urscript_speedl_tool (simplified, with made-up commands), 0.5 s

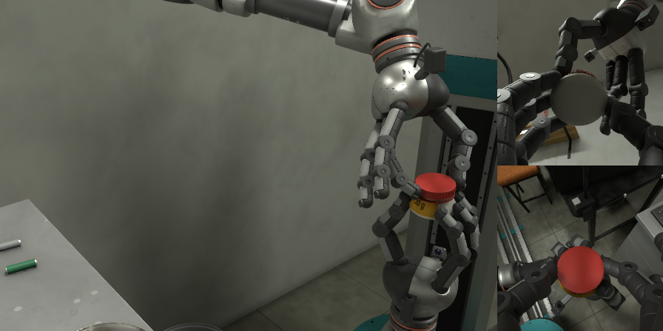R 214 306 594, 19 75 -63, -97 4 -25, 37, tips 0 -28 143, 23 77 145, 0 27 146, -23 78 145. L 213 340 590, 0 -100 0, -87 0 50, 43, tips 0 29 145, 23 -26 146, 0 -31 146, -23 -17 145. Base. Camera 579, 0 43 90, 100 1 0

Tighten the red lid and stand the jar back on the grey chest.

right: speedl(in_tool([0.000, 0.000, 0.000, 0.00, 0.00, 0.00]), a=5)
right: rq_move(210)
right: set_thumb([0.000, 0.000, 0.000])
right: set_index([0.000, 0.000, 0.000])
right: set_middle([0.000, 0.000, 0.000])
right: set_ring([0.000, 0.000, 0.000])
left: speedl(in_tool([0.000, 0.001, -0.003, 0.00, 0.00, 0.00]), a=5)
left: rq_move(154)
left: set_thumb([0.000, 0.038, 0.009])
left: set_index([0.000, -0.023, 0.005])
left: set_middle([0.000, -0.035, 0.007])
left: set_ring([0.000, -0.009, 0.001])
set_base([0.000, 0.000, 0.000])
